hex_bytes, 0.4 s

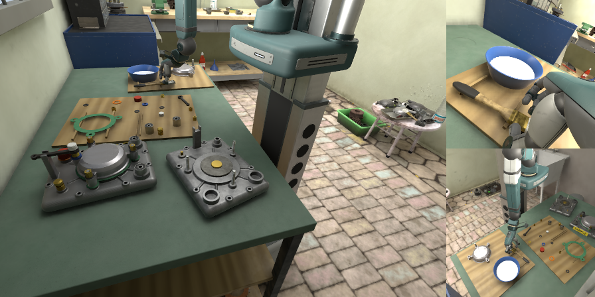R -265 423 1086, -34 93 -13, -43 -3 90, 24, tips 16 20 107, 16 74 108, 6 44 74. Base. Camera 1251, 3 59 81, 100 -6 0

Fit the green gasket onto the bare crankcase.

8D580A5E8800800800C29800800800800800800800800800800800800
